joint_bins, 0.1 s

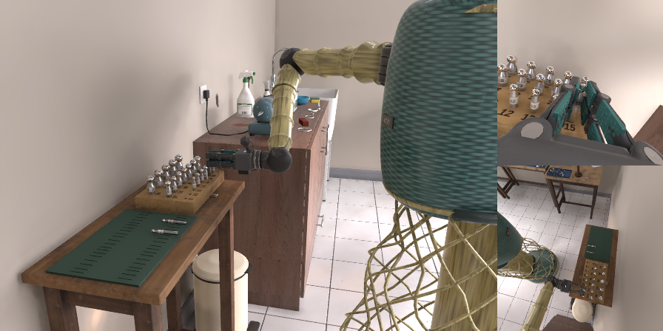R joints 92 67 40 132 -31 94 124, 630 -399 101, 94 -33 -5, -33 -94 0, 14. Torso joints 694. Camera 631 942 510, -9 -95 -31, -100 9 0

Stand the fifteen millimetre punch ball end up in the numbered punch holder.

128 128 128 128 128 128 128 0 128
